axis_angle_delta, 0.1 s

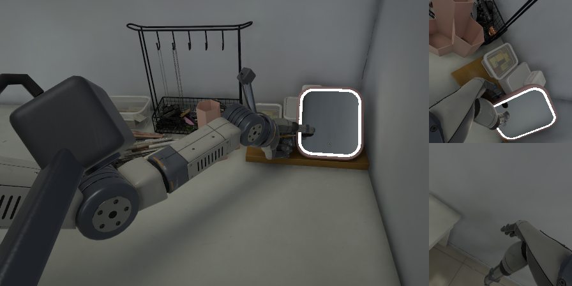R 437 75 257, 0 0 -100, 100 0 0, 96, tips 15 -12 123, 21 106 124, 4 106 125, -13 107 122, -28 104 102. L 464 697 64, 87 43 -25, 47 -53 70, 25, tips 15 -27 124, 24 -67 125, 6 -67 125, -10 -40 66, -21 -39 60. Camera 408 93 474, -20 78 -59, 98 19 -7

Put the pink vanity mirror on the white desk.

right position: 0.0 0.0 0.0
left position: 0.5 0.1 0.0; rotation: 0.18 -0.67 -0.71 4.2; gripper: 1.9; thumb: 0.0 -0.4 0.0; index: 0.0 0.4 0.0; middle: 0.0 0.4 0.0; ring: 0.0 0.0 0.1; little: 0.0 0.0 0.1
